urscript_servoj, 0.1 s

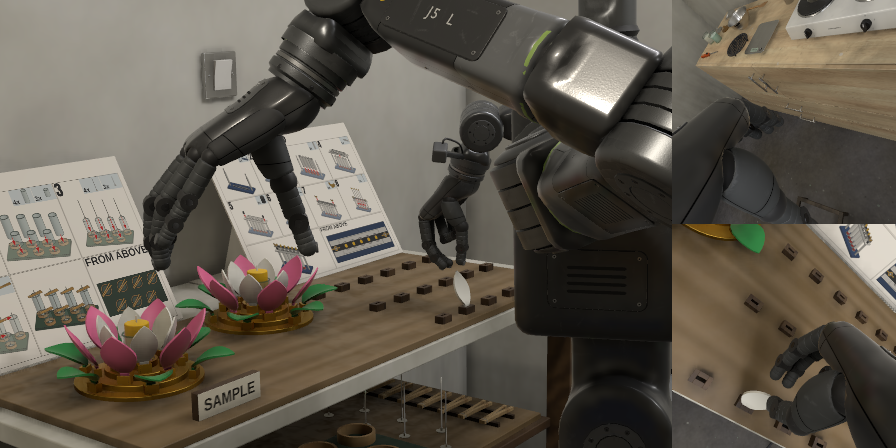R joints 87 106 -92 118 77 -67 34, 290 -505 98, -26 10 -96, 90 -33 -28, 15, tips 15 32 124, 24 62 125, 6 62 125, -10 40 66, -21 39 60. L joints 66 119 -29 137 96 -86 57, 242 423 317, 0 0 -100, -87 -50 0, 96, tips 15 12 123, 21 -106 124, 4 -106 125, -13 -107 122, -28 -104 102. Torso joints 319. Base. Camera -133 1226 504, 33 -92 -19, -94 -33 -3
servoj([1.5220, 1.8538, -1.6000, 2.0524, 1.3436, -1.1699, 0.5975]) # right
rq_move(216) # right
set_thumb([0.015, 0.032, 0.124]) # right
set_index([0.024, 0.062, 0.125]) # right
set_middle([0.006, 0.062, 0.125]) # right
set_ring([-0.010, 0.040, 0.066]) # right
set_little([-0.021, 0.039, 0.060]) # right
servoj([1.1576, 2.0711, -0.5051, 2.3920, 1.6756, -1.4972, 0.9900]) # left
rq_move(0) # left
set_thumb([0.015, 0.012, 0.123]) # left
set_index([0.021, -0.106, 0.124]) # left
set_middle([0.004, -0.106, 0.125]) # left
set_ring([-0.013, -0.107, 0.122]) # left
set_little([-0.028, -0.104, 0.102]) # left
set_torso([0.319])
set_base([0.000, 0.000, 0.0000])

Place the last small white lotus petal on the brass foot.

servoj([1.5148, 1.8573, -1.6102, 2.0577, 1.3350, -1.1546, 0.6030]) # right
rq_move(217) # right
set_middle([0.006, 0.061, 0.125]) # right
set_little([-0.021, 0.040, 0.059]) # right
set_base([0.000, 0.000, 0.0002])
